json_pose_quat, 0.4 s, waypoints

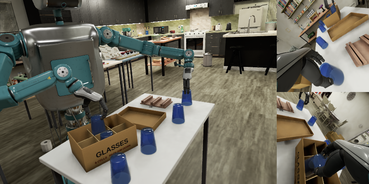R 418 -24 148, 2 -2 -100, 71 70 0, 44, tips 15 16 124, 21 76 125, 4 74 125. L 402 588 95, -1 0 -100, -64 77 1, 61, tips 15 -9 124, 21 -85 125, 4 -85 125. Base. Camera 1121 -294 498, -77 55 -33, 60 79 -8
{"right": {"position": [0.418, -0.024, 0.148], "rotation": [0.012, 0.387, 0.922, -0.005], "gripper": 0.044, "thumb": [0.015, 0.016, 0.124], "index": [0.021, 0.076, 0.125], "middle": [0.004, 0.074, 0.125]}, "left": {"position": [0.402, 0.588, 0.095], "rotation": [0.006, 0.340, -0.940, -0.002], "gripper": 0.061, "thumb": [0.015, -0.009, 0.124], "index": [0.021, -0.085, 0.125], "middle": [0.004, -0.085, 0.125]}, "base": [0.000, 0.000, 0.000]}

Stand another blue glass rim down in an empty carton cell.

{"right": {"position": [0.418, -0.024, 0.106], "rotation": [0.013, 0.387, 0.922, -0.004], "gripper": 0.029, "thumb": [0.017, 0.035, 0.121], "index": [0.020, 0.064, 0.123], "middle": [0.004, 0.069, 0.124]}}
